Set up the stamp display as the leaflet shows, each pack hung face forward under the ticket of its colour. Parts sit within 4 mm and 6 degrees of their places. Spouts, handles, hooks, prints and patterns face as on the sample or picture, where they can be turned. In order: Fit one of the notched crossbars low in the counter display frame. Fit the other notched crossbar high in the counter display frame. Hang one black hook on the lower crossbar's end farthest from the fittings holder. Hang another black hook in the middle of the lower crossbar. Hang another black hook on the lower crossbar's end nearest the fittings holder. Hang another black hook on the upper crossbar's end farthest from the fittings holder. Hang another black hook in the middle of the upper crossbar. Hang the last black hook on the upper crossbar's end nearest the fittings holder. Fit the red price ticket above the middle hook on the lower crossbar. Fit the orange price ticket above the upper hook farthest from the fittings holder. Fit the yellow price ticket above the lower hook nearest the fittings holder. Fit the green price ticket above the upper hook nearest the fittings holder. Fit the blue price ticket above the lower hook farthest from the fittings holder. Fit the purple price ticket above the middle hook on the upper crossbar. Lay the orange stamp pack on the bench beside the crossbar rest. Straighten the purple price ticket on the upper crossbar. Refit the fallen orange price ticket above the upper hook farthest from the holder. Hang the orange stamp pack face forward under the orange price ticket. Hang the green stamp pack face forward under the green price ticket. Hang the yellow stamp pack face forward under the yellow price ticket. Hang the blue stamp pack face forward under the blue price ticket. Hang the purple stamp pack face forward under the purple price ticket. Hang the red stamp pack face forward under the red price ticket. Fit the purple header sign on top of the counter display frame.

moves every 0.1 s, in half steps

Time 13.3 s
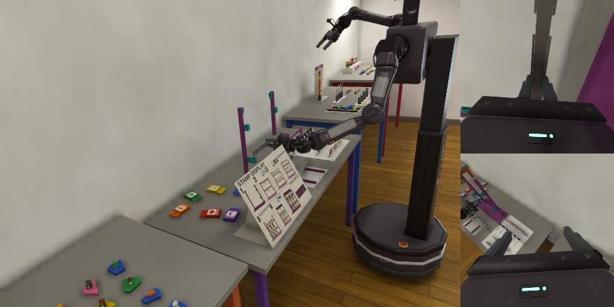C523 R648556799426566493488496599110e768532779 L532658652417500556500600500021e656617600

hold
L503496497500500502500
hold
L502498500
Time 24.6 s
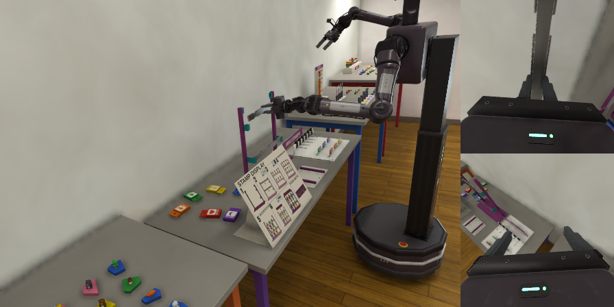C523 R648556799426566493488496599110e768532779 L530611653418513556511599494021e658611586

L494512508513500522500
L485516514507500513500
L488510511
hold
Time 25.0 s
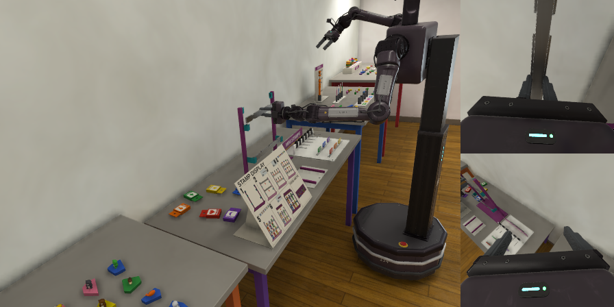C523 R648556799426566493488496599110e768532779 L528614655417500556500600500021e657613590

hold
hold
hold
hold
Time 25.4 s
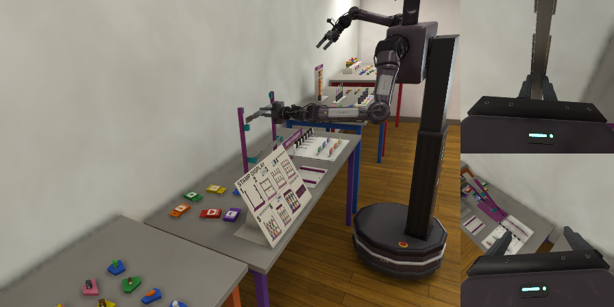C523 R648556799426566493488496599110e768532779 L528614655417500556500600500021e657613590

L502498500
L504500499502500500500
L505502497
L505506497
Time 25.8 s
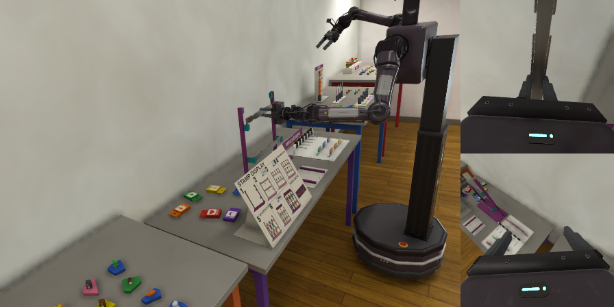C523 R648556799426566493488496599110e768532779 L528614655417500556500600500021e658613590

L504506499
L502508500
L502508500
L502512500
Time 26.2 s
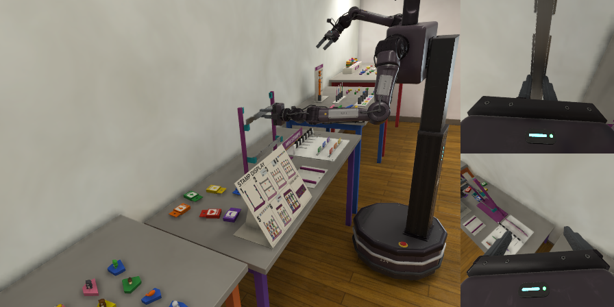C523 R648556799426566493488496599110e768532779 L528616655417500556500600500021e658613591

L504510499500500500500
L504506499
L504506499
L504506499
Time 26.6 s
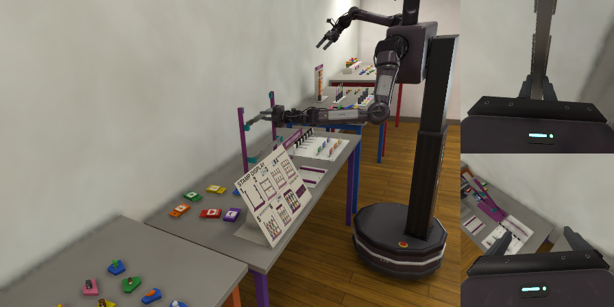C523 R648556799426566493488496599110e768532779 L528619655417500556500600500021e658614591

L503506497
L503506497
L504506499
L504508499
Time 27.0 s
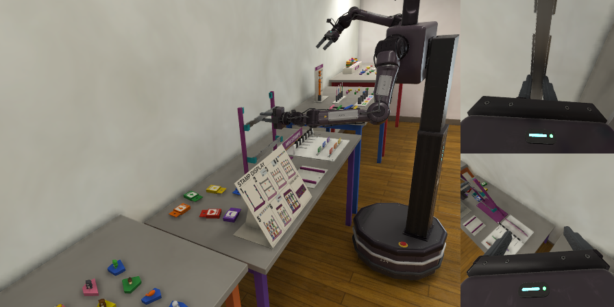C523 R648556799426566493488496599110e768532779 L528621655417500556500600500021e658614592

hold
L504500499
hold
hold
L503500497500500500528
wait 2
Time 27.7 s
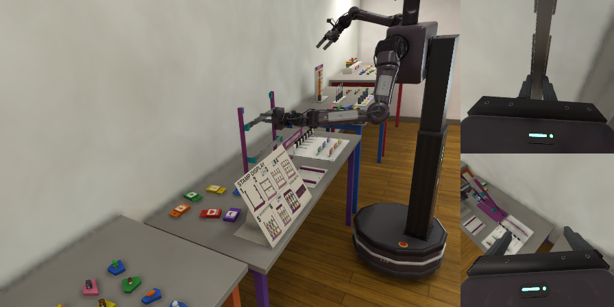C523 R648556799426566493488496599110e768532779 L528622655417500556500600500021e658614592

hold
hold
L502498500
hold
hold
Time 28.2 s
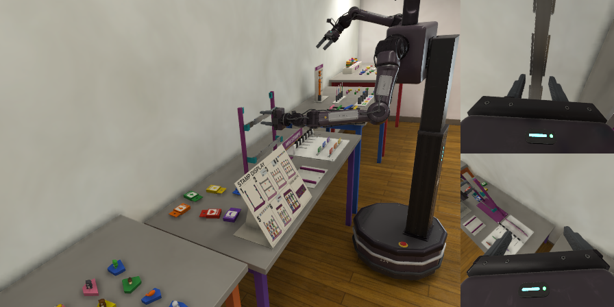C523 R648556799426566493488496599110e768532779 L528622655417500556500600500049e658614592

L530498481502500498492
L556498465503500495500e552504476
L560498466505496487500e557504481
L550494476507494478500e544502488
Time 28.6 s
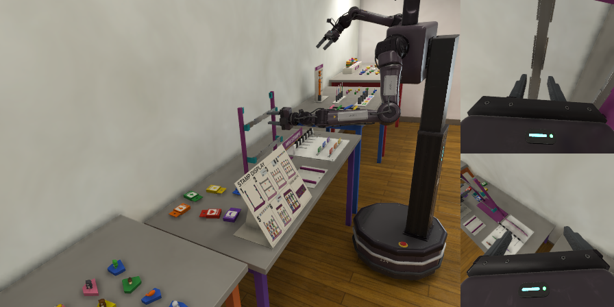C523 R648556799425566493488496599110e768532779 L538622649417505555508600503041e667614588

L539496489510494471500
L528500498511494469500
L525500501511492467500
L526502504511492467500
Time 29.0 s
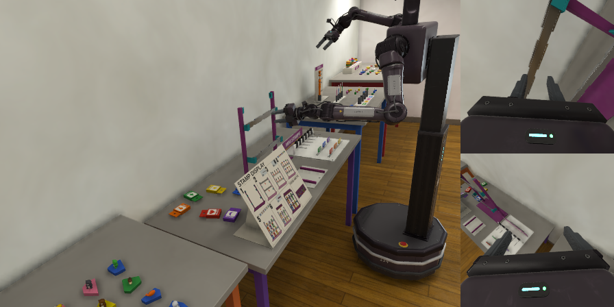C523 R648556799426566493488496599110e768531779 L544622648417519552528595511041e673615586

L527502508511492467500
L525502513511490467500
L524502517510490465500
L523504521508490465500
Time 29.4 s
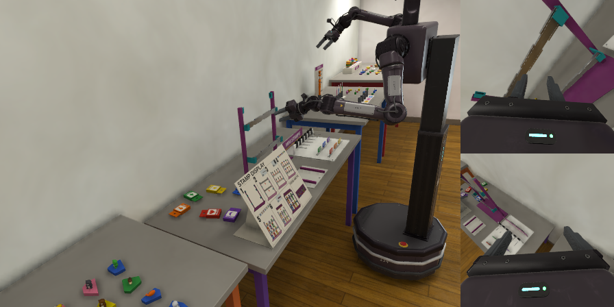C523 R648556799425566493488496599110e768532779 L550623652421538548553582523041e674615588

L522506526509490467500
L524514532509488467500
L529524537509486469500
L534532541509484469500
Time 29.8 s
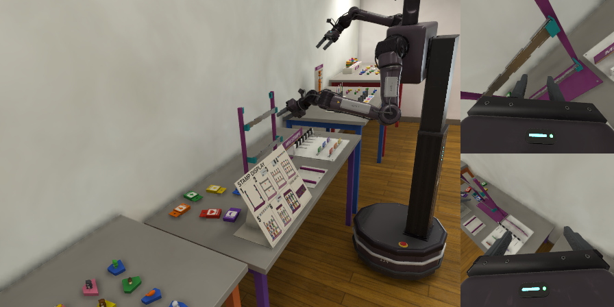C523 R648556799426566493488496599110e768532779 L555628659428554543568565534041e670617593

L539542544512484471500
L541548546512482473500
L543554546512480473500
L546558547512480473500
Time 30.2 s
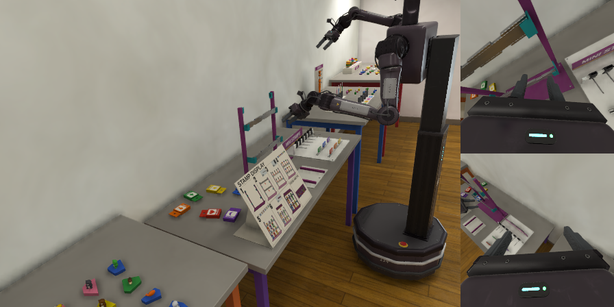C523 R648556799426566493488496599110e768532779 L564639670435565539574545550041e673621601

L546562549515478474500
L548564549515478476500
L548566549513478477500
L548568551513478475500
